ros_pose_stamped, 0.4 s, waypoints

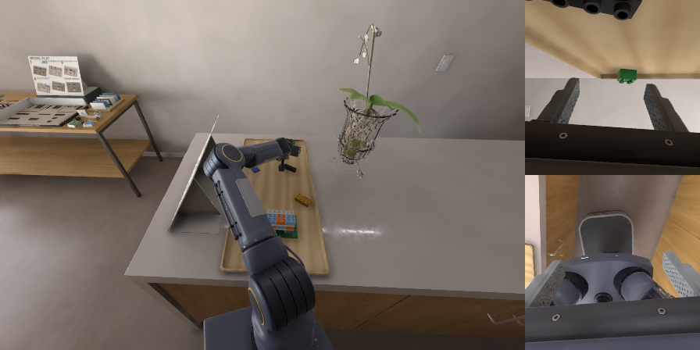R 368 -77 445, 0 0 -100, 0 -100 0, 110. L 330 842 64, 50 65 -58, -79 61 0, 72. Base. Head 76 44. Camera -9 82 679, 17 70 -70, 97 -24 0
right_pose: {position: {x: 0.3681, y: -0.0774, z: 0.4453}, orientation: {x: 1.000, y: 0.000, z: -0.001, w: 0.000}}
right_gripper: {position: 0.1100}
left_pose: {position: {x: 0.3295, y: 0.8419, z: 0.0645}, orientation: {x: -0.392, y: 0.797, z: 0.205, w: 0.412}}
left_gripper: {position: 0.0720}
base: {forward: 0.0000, left: 0.0000, turn_left: 0.000}
head: {pan: 1.326, tilt: 0.769}

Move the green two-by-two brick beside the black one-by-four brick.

right_pose: {position: {x: 0.3688, y: -0.0772, z: 0.4453}, orientation: {x: 1.000, y: 0.000, z: 0.000, w: 0.000}}
left_pose: {position: {x: 0.3739, y: 0.9511, z: 0.0623}, orientation: {x: -0.366, y: 0.808, z: 0.190, w: 0.420}}
left_gripper: {position: 0.0410}
base: {forward: -0.0001, left: 0.0000, turn_left: 0.000}
